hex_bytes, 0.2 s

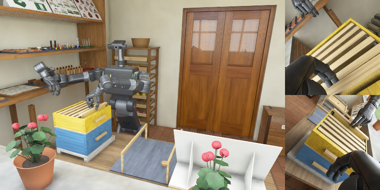R -661 425 1496, 0 100 0, 91 0 -42, 27, tips 15 25 124, 24 68 126, 6 68 126, -10 40 66, -21 39 60. L -320 462 1300, -4 100 1, 91 5 -40, 16, tips 14 -31 124, 23 -62 125, 6 -62 125, -10 -42 56, -22 -42 51. Base. Camera 785, 0 27 96, 100 -1 0

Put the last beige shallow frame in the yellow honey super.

800800800800800800B738008008008008008008008008008008008008008008007FD7FF81D800800800FC3800800800800800800800800800800800800800800800800800800
